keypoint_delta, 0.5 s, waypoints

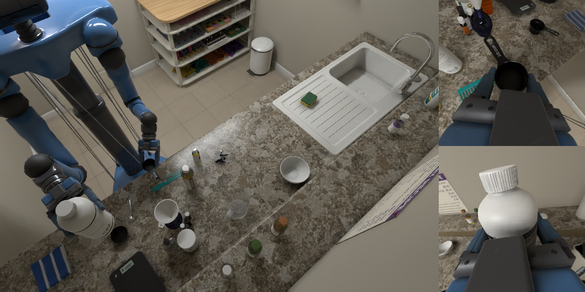R -406 676 177, 72 18 -67, -68 0 -73, 90. L -395 1076 552, -6 64 -77, -100 1 8, 67. Base. Camera 1215, -4 86 52, 100 4 0

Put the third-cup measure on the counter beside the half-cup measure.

R500499501495500495503499503 L410550366438500557408500489
